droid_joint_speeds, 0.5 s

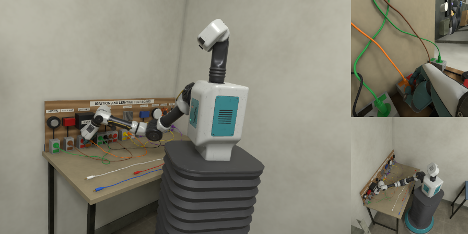R joints 26 34 78 22 -74 -70, 523 -547 49, 11 -70 -70, 64 59 -49, 1, tips 20 35 106, 19 57 108, 7 45 63, -10 43 56, -22 41 51. Torso joints 339. Base. Camera 386 826 555, -26 -94 -22, -96 24 12

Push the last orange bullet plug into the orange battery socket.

[0.02, 0.01, -0.03, 0.03, 0.00, -0.02, 1.00, -0.004, -0.006, 0.006, 0.001, -0.002, -0.006, 0.000, 0.000, 0.000, 0.000, 0.000, 0.000, 0.000, 0.000, 0.000, 0.000, 0.000, 0.000, 0.002]
